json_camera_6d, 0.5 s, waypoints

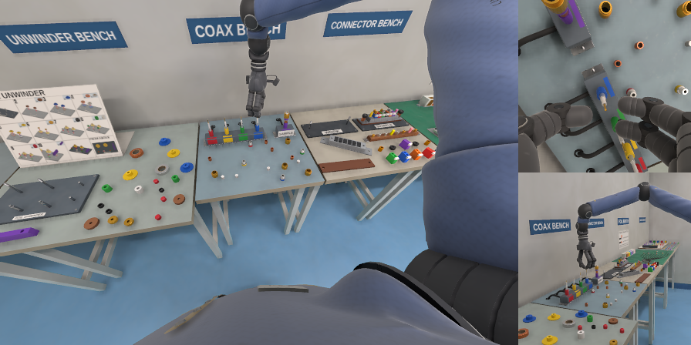R -8 -271 791, -3 71 70, -28 67 -69, 27, tips 0 -26 158, 15 24 160, -15 24 160. Base. Camera 567, 0 -64 -77
{"arm": {"position": [-0.008, -0.271, 0.791], "rotation": [0.958, 0.219, -0.183, -0.284, 0.668, -0.688], "gripper": 0.027, "thumb": [0.000, -0.026, 0.158], "index": [0.015, 0.024, 0.160], "middle": [-0.015, 0.024, 0.160]}, "base": [0.000, 0.000, 0.000]}

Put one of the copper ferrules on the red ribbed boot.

{"arm": {"position": [0.036, -0.172, 0.833], "rotation": [0.885, 0.355, -0.300, -0.464, 0.651, -0.600], "gripper": 0.027, "thumb": [0.000, -0.025, 0.158], "index": [0.015, 0.025, 0.160], "middle": [-0.015, 0.024, 0.160]}, "base": [0.000, 0.000, 0.000]}
